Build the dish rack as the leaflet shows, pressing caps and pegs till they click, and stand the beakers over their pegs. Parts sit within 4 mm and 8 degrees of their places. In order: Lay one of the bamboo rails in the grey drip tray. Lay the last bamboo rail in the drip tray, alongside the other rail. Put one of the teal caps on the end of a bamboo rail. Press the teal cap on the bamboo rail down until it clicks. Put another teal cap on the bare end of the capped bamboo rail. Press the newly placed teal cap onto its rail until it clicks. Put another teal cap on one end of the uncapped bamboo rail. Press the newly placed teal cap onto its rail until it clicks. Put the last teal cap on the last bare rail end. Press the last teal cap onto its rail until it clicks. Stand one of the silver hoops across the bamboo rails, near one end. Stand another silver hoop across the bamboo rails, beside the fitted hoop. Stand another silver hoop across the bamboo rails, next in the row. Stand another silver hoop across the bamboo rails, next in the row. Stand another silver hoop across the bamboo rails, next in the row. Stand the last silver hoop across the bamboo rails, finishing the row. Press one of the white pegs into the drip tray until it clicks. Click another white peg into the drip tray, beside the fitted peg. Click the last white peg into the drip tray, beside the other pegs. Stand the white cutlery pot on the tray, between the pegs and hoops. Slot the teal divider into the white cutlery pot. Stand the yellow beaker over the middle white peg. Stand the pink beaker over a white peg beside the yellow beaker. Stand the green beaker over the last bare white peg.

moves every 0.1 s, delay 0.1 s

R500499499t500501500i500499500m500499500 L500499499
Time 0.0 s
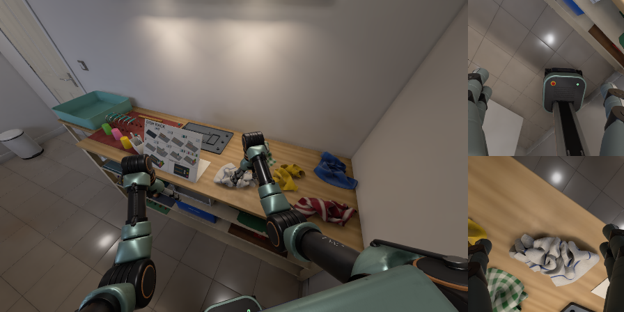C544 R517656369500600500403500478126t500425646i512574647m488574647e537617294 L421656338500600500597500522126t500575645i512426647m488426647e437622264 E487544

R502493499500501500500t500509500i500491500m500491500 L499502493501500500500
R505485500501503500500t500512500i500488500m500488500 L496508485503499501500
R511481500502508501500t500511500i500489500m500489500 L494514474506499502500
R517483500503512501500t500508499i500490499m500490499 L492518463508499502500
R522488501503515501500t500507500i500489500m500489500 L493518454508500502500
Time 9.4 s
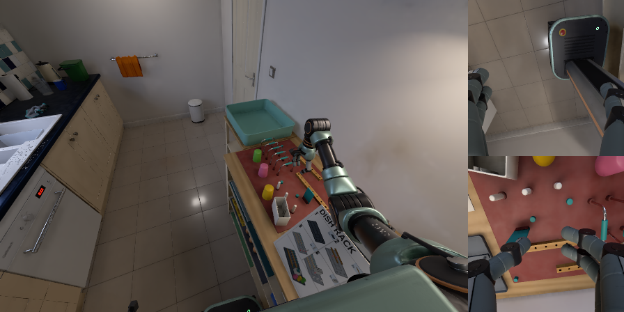C544 R579648380500600500478500597036t500473645i512526647m488526647e581607303 L431686238505600496600496507126t500575645i512426647m488426647e433610163 E487544

B510498508
B510498508
B510498507
B510498506
B509498506
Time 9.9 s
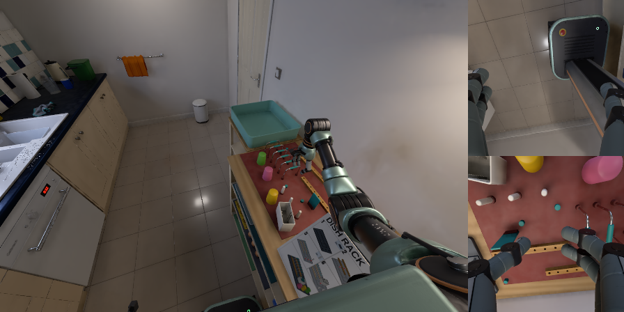C544 R579648380500600500478500597036t500473645i512526647m488526647e581607303 L431686238505600496600496507126t500575645i512426647m488426647e433610163 E487544

B509498506
B508498505
B507498504
B506498504
B506498503
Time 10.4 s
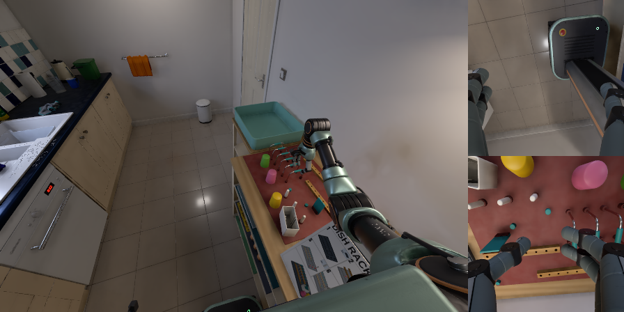C544 R579648380500600500478500597036t500473645i512526647m488526647e581607303 L431686238505600496600496507126t500575645i512426647m488426647e434610163 E487544

B505498502
B504498502
hold
hold
B501499500
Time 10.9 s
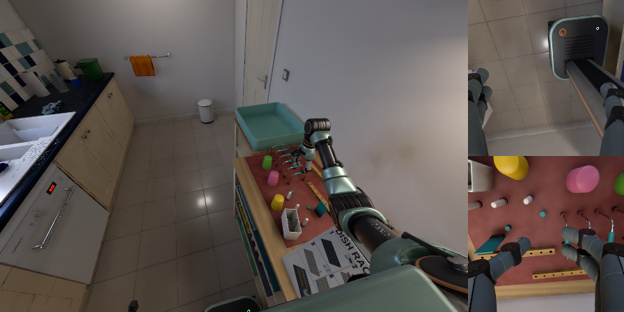C544 R579648380500600500478500597036t500473645i512526647m488526647e581607303 L431687238505600496600496507126t500575645i512426647m488426647e434610163 E487544

hold
hold
B500500500
hold
hold
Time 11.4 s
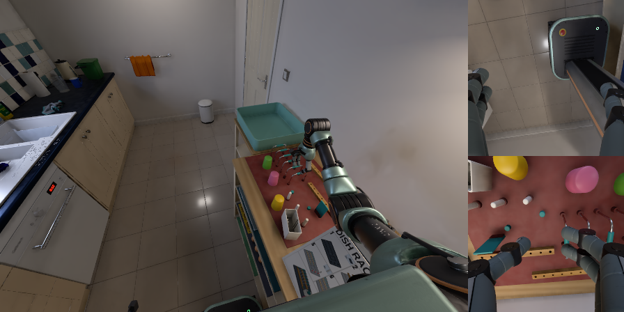C544 R579648380500600500478500597036t500473645i512526647m488526647e581607303 L431686238505600496600496507126t500575645i512426647m488426647e434610163 E487544

hold
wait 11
R501499499500501500500
R504499497500504500500
R508499495500508500500
R514499493500513500500
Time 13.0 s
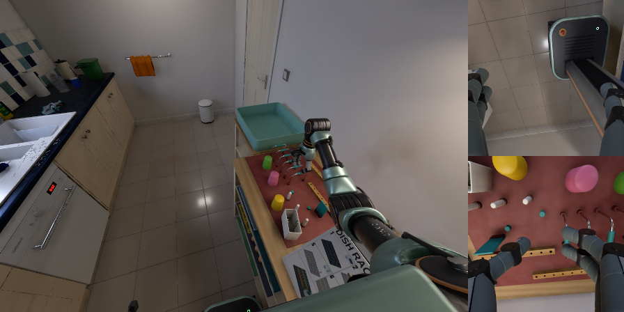C544 R580648380500600500480500598036t500473645i512526647m488526647e582607303 L431686238505600496600496507126t500575645i512426647m488426647e434610163 E487544

R517499492500516500500
R519499491500519500500
R519500490500519500500
R519499490500519500500
R518499491500519500500
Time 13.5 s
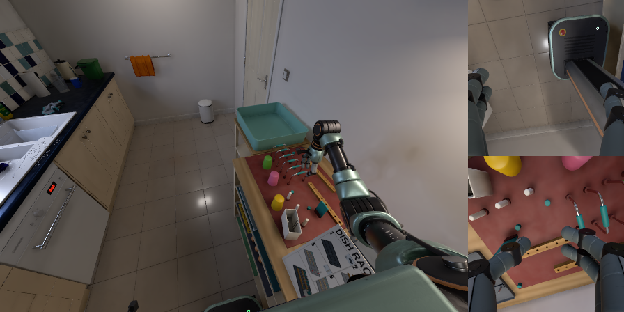C544 R588648376500600500510500599036t500473645i512526647m488526647e589607299 L431686238505600496600496507126t500575645i512426647m488426647e434610163 E487544

R519499491501520500500
R518499490500519500500
R519499490500519501500
R519500490500519501500
R519500490500520500500
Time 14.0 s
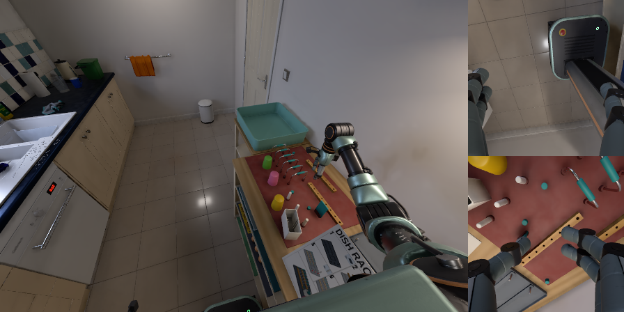C544 R598648372500600500544500590036t500473645i512526647m488526647e598605294 L431686238505600496600496507126t500575645i512426647m488426647e433610163 E487544

R518501491500520500500
R518503491500520500500
R518506490500519500500
R519509490500519500500
R519512491500519500500
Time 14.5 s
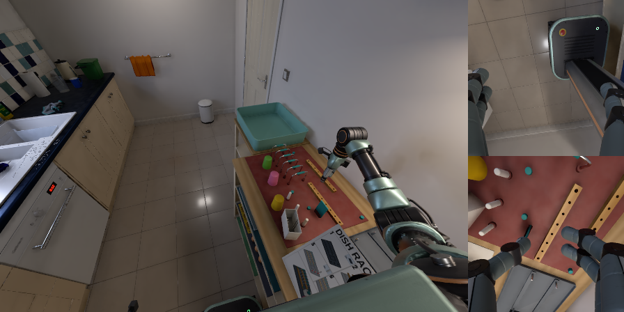C544 R608650367500600500573500568036t500473645i512526647m488526647e606603289 L431686238505600496600496507126t500575645i512426647m488426647e433610163 E487544

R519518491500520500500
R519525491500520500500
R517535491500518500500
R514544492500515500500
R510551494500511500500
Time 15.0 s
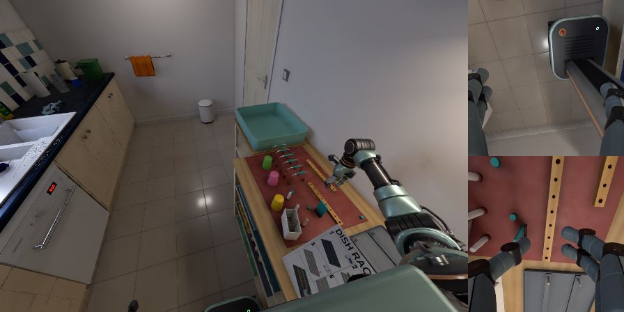C544 R617661363500600500592501538036t500473645i512526647m488526647e609603284 L430686238505600496600496507126t500575645i512426647m488426647e433610164 E487544

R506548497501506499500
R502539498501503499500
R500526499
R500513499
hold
